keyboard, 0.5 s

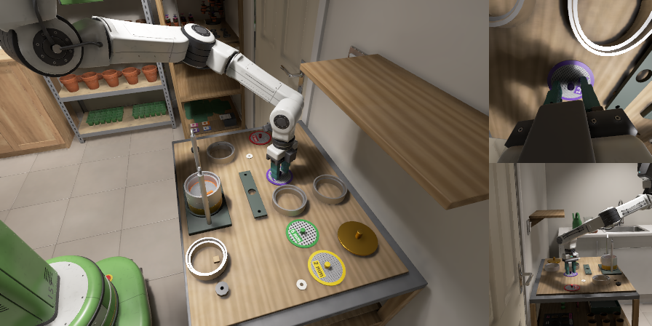R 109 626 641, 0 100 0, -75 0 -67, 38. Base. Camera 658, -1 67 74, 100 2 0

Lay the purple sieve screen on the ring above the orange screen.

> r1 x38
